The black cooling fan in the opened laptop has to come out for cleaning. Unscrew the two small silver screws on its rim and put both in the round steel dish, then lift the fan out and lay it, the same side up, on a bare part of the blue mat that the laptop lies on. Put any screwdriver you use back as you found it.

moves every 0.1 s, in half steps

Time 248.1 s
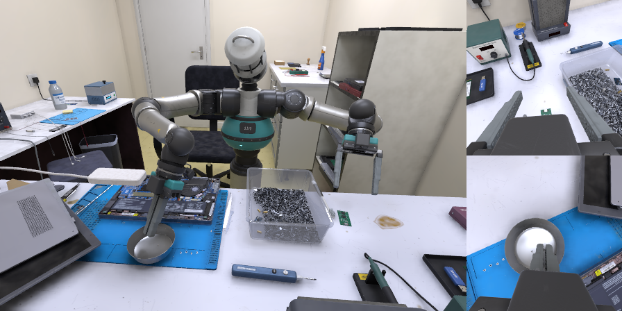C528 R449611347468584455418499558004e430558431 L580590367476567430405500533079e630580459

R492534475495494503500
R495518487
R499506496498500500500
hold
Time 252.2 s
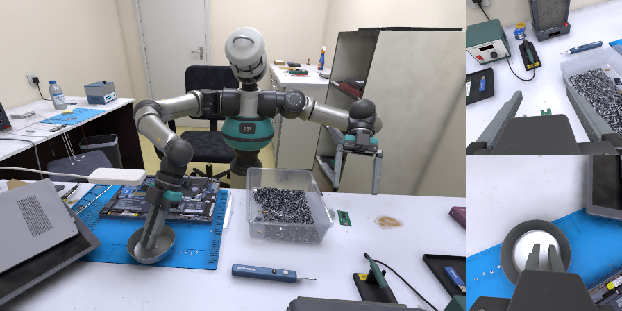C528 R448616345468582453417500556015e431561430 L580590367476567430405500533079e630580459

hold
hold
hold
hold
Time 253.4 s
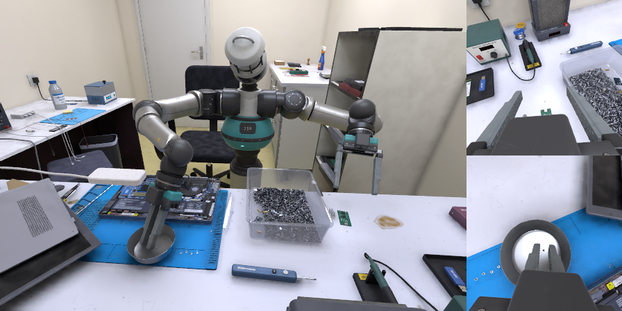C528 R448616345468582453417500556015e431561430 L580590367476567430405500533079e630580459

hold
hold
R506482509
R511464518500500500503
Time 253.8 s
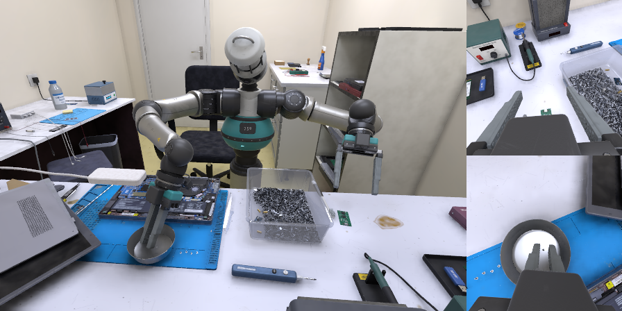C528 R448614346468582453417500556015e431560430 L580590367476567430405500533079e630580459

R515452525502498500500
R517454535505494497516
R522462552513488495500
R526476570520482491521
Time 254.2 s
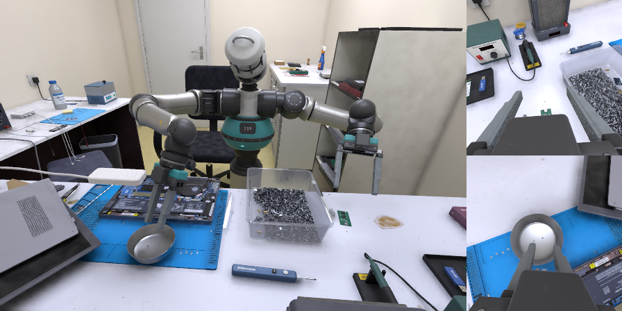C528 R452605354472585455415499552032e427555433 L580590367475567430406500533079e630580459

R528486577524478490500e472484528
R527492580528476489522e477484524
R524492578528476489500
R525494580528478489519
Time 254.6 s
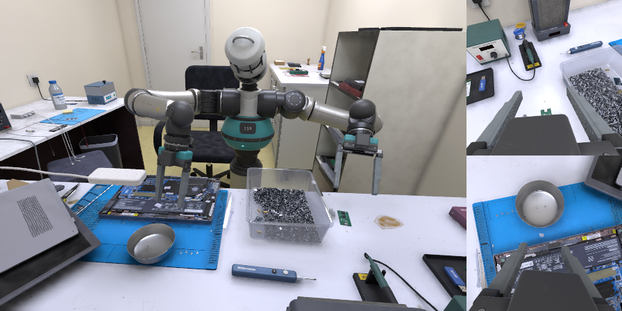C528 R458602371486594468407498536063e422553439 L580590367475567430406500533079e630580459

R525496580528478489500
R524504578528478489508
R523514573525480492500
R519526565521480495500
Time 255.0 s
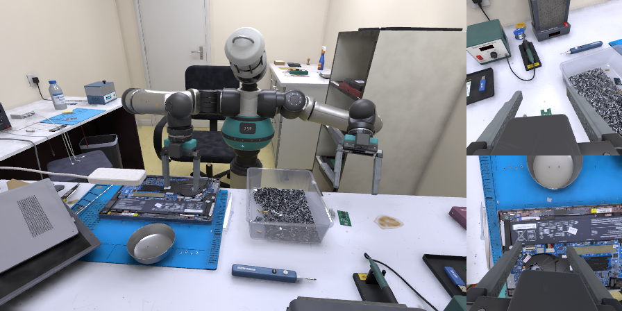C528 R463603388497599486402500520079e418554443 L580590367475567430406500533079e630580459

R517534558519482495500
R513538552516486496500
R511534545512488499500
R509528535510490499500e495502505
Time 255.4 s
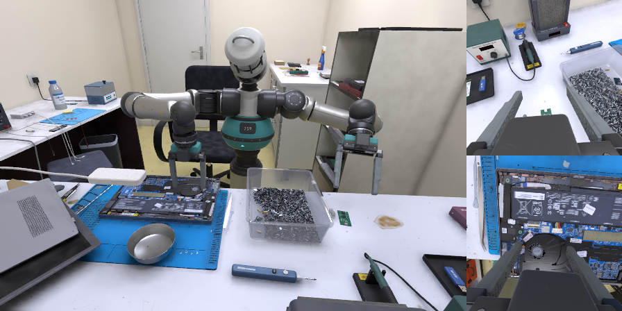C528 R466611399500600497400500509079e416557445 L580590367475567430406500533079e630580459

R505516519e499498502
R501504506502498500500
R500500500
hold
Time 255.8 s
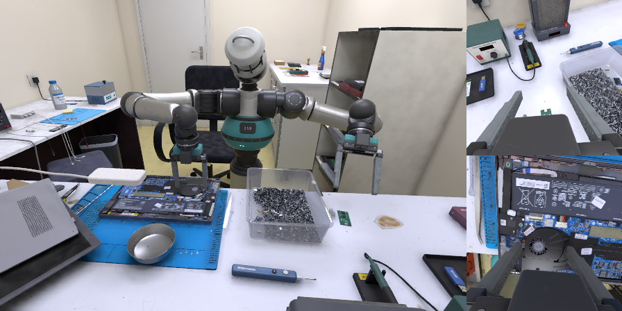C528 R467613402500600500400500506079e416557445 L580590367475567430406500533079e630580459

hold
R500504500
R498506500
R498506500
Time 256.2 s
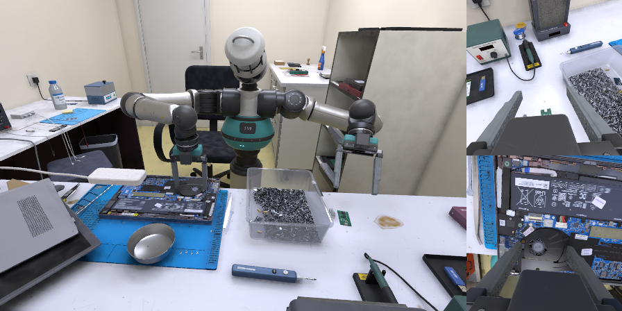C528 R467614402500600500400500506079e415557445 L580590367476567430405500533079e630580459

R500504498
R500504500
R500504500
R500504500
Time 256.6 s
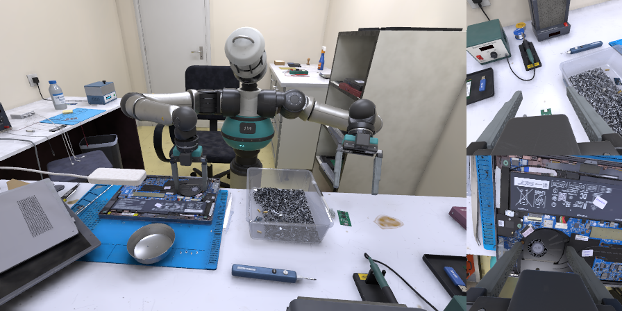C528 R467614402500600500400500506079e415558445 L580590367476567430405500533079e630580459

R500504500
R500504500
R500504500
R500500500
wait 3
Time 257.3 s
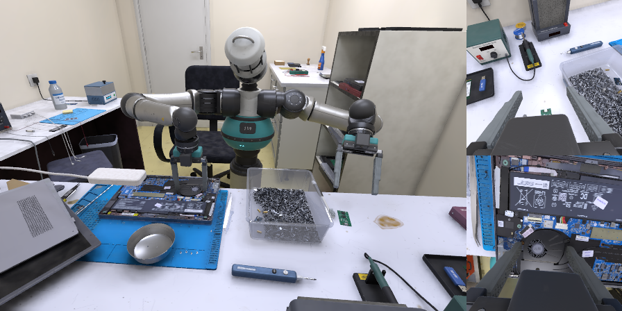C528 R467615401500600500400500506079e415558445 L580590367476567430405500533079e630580459

hold
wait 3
R500500500500500502494
hold
R500500500500500500494
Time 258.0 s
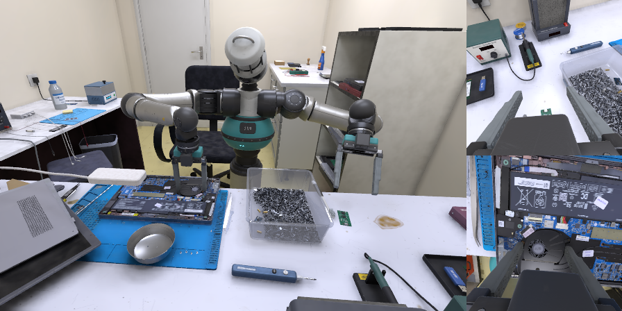C528 R467615401499600500400499506074e416558445 L580590367475567430405500533079e630580459

R500502500500500500494
R500502500500500500500
R500500500500500500494
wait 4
R500500500500500500500
hold
R500498500
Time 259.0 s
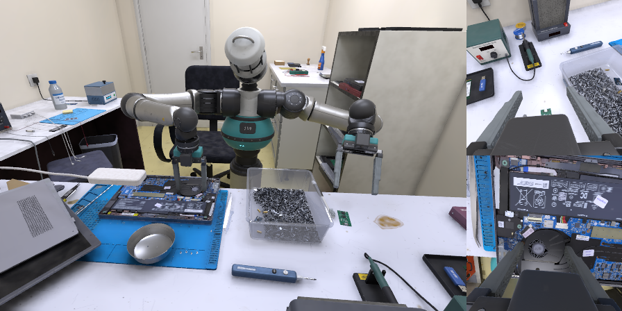C528 R467615402500600500400500507073e416558445 L580590367476567430405500533079e630580459

hold
R500498500500500500494
R500496500500500500493
hold
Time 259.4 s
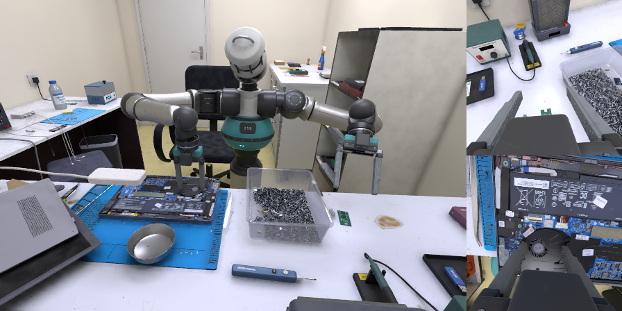C528 R467614402500600500400500507060e416558445 L580590367476567430405500533079e630580459

hold
R500500500500500500517
R500500500500504502500
R499498502500510502500
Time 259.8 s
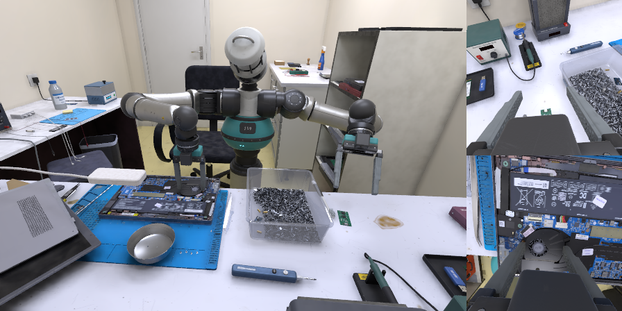C528 R467614402499600500400499508071e416558445 L580590367476567430405500533079e630580459

R499498502500512502500
R500500500500510502500
hold
R500500500500502500500
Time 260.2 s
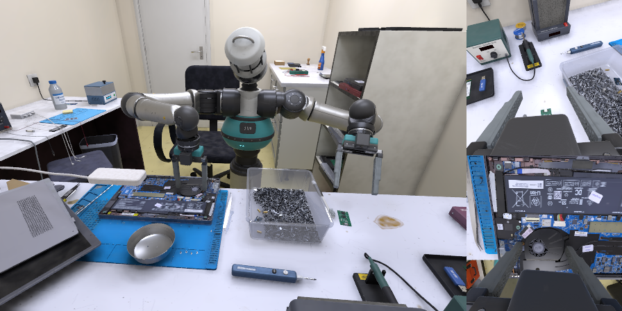C528 R467614402498600500401498515077e416557444 L580590367476567430405500533079e630580459

hold
hold
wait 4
R500502500
R500504500
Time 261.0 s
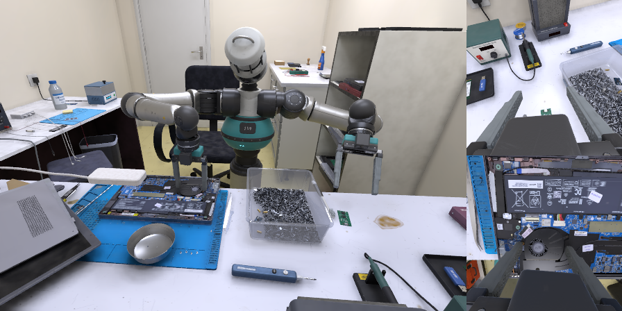C528 R467614402498600500401498515077e416557444 L580590367476567430405500533079e630580459

R500504500
R500504500
hold
R500504500
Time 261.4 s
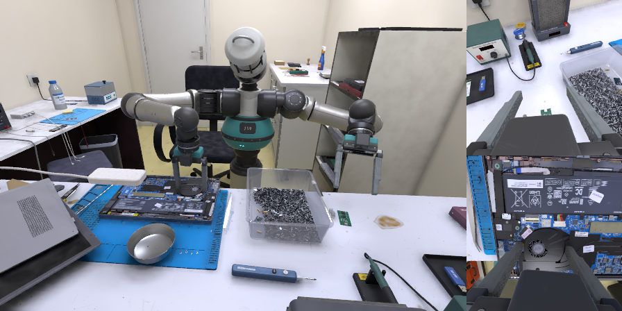C528 R467615402498600500401498515077e416558444 L580590367476567430405500533079e630580459

hold
R500504500
R500500500
hold
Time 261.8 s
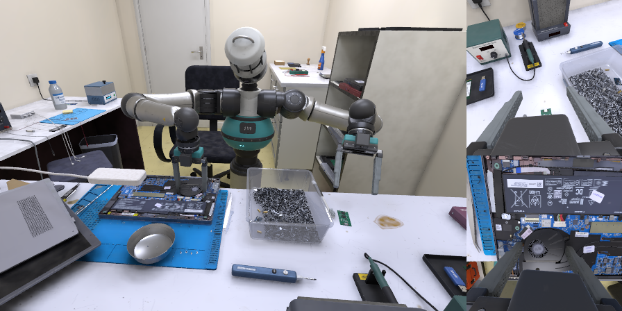C528 R467615402498600500401498515077e416558444 L580590367475567430405500533079e630580459

hold
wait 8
R500502500500500500487
hold
hold
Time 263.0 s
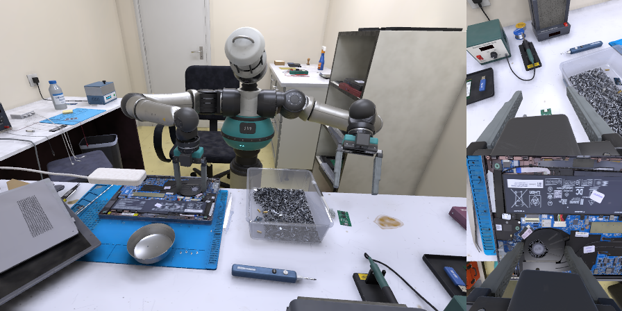C528 R467615402499600500401499515073e416558444 L580590367475567430405500533079e630580459

hold
hold
hold
hold
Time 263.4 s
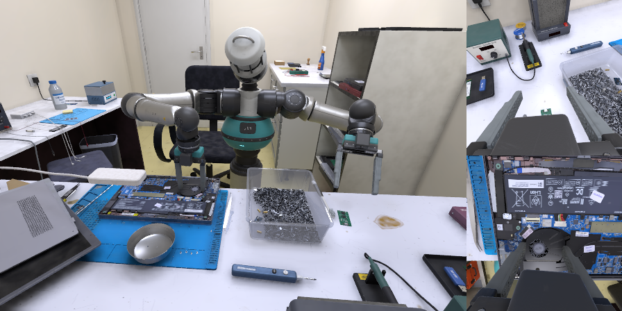C528 R467615402499600500401499515064e416558444 L580590367475567430405500533079e630580459

hold
hold
hold
R500500500500500500500
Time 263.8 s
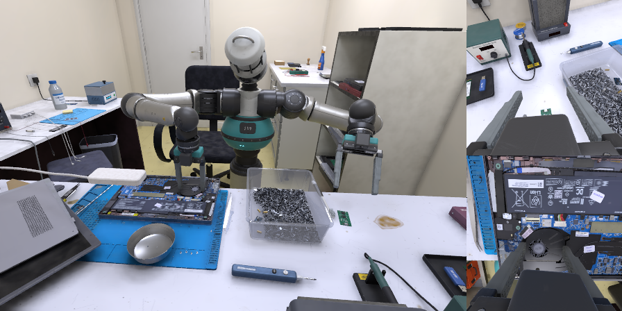C528 R467615402499600500401499515064e416558445 L580590367475567430405500533079e630580459

hold
hold
hold
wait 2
R500498500
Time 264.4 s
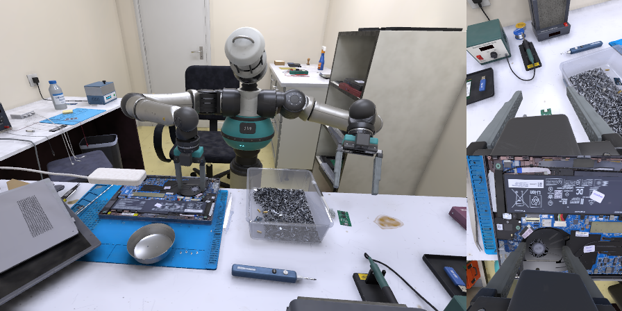C528 R467615402499600500401499515064e416558445 L580590367476567430405500533079e630580459

R500496500500500500513
hold
hold
R498500499
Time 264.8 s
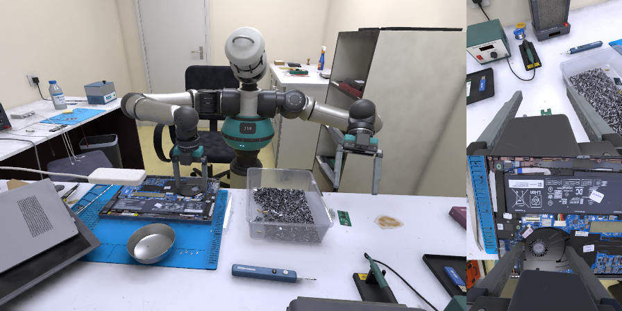C528 R467614402499600500401499515077e416558445 L580590367476567430405500533079e630580459

hold
hold
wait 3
R500502502
hold
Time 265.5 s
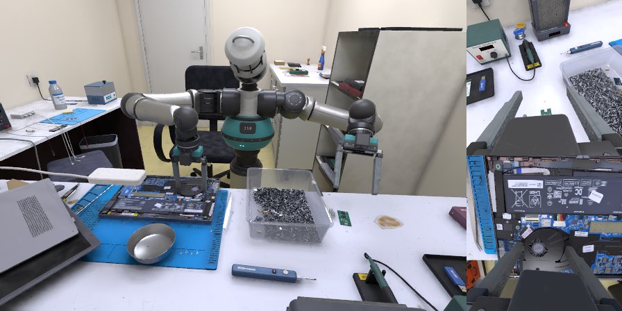C528 R467614402499600500401499515077e416558445 L580590367476567430405500533079e630580459

R500504500
hold
R500504500
hold
R500502500
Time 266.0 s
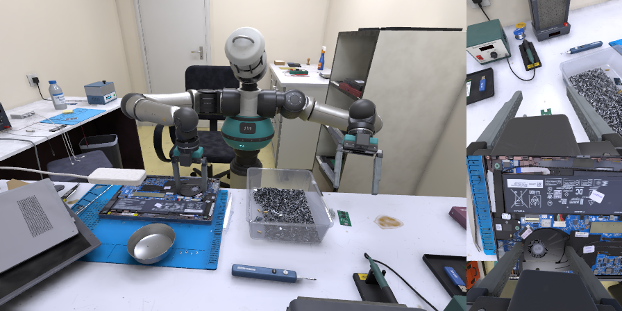C528 R467615402499600500401499515077e416558445 L580590367476567430405500533079e630580459

R500500500
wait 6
R500502500
hold
hold
hold
hold
hold
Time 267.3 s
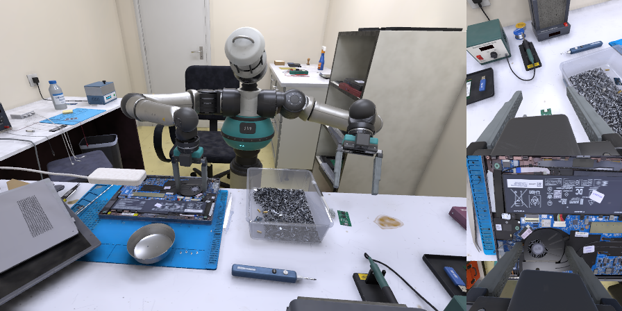C528 R467615402499600500401499515077e416558445 L580590367476567430405500533079e630580459

hold
hold
hold
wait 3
R500502500500500500497
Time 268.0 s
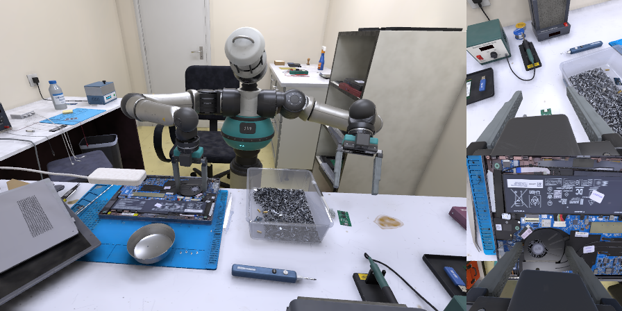C528 R467615402499600500401499515077e416558445 L580590367476567430405500533079e630580459

hold
R502502500500500500497
hold
R500502500500500498497
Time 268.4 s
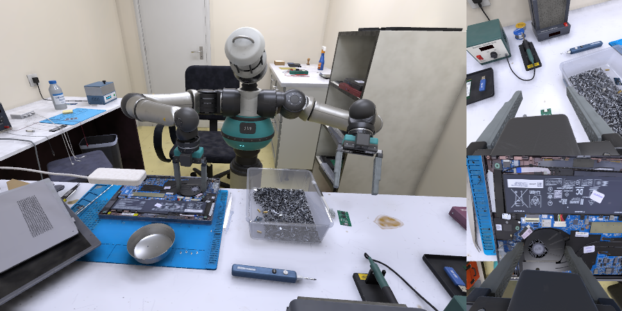C528 R467615402498600500401498515073e416558444 L580590367476567430405500533079e630580459

hold
hold
hold
hold
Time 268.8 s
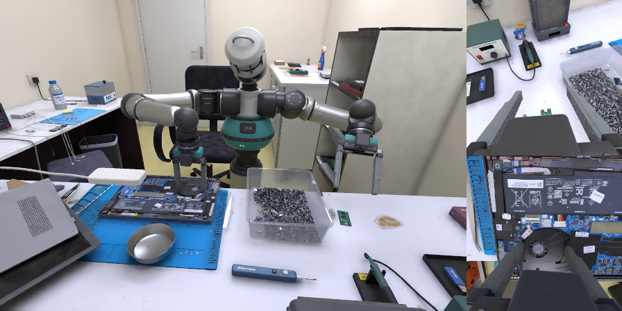C528 R467615402499600500401499515073e416558445 L580590367476567430405500533079e630580459

hold
R500500500
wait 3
R500498500
hold
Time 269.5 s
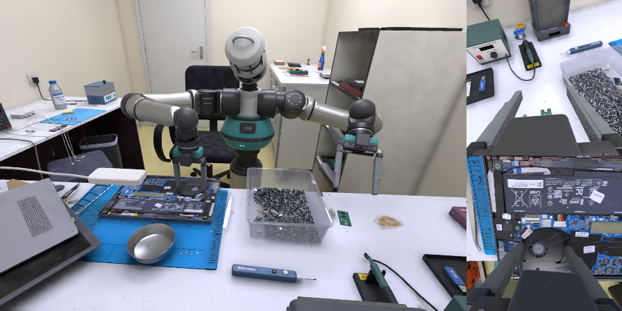C528 R467615402499600500401499515073e416558445 L580590367476567430405500533079e630580459

R500496500
R500496500500500500497
hold
R500498500500500500497
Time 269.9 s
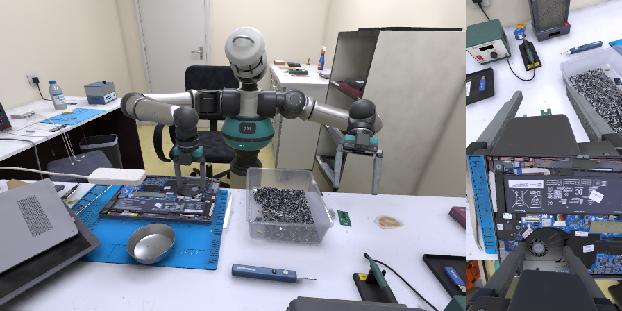C528 R467614402499600500401499515067e416558445 L580590367476567430405500533079e630580459

hold
R500500500500500500497
hold
R500500500500500500497
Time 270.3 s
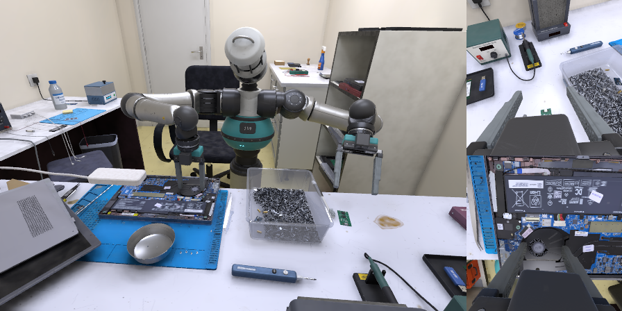C528 R467614402499600500401499515062e416558445 L580590367476567430405500533079e630580459

hold
R500500500500500500497
hold
R500500500500500500497
